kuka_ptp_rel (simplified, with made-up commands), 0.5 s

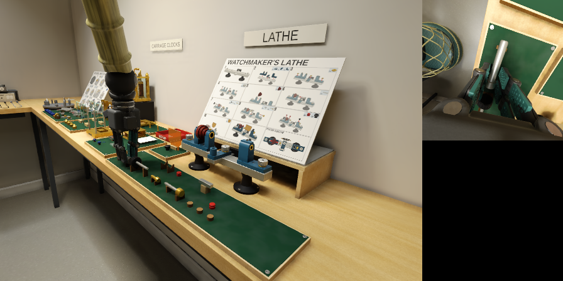R joints 132 -17 27 98 -18 -33 140, 672 148 34, 0 0 -100, 100 -8 0, 21. Torso joints 689. Base. Camera 312 -523 305, 72 63 -29, 67 -74 3

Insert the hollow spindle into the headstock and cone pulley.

PTP_REL {A1 1.25, A2 0.79, A3 0.36, A4 0.21, A5 0.40, A6 -1.15, A7 -0.65}
GRIP(0.0)
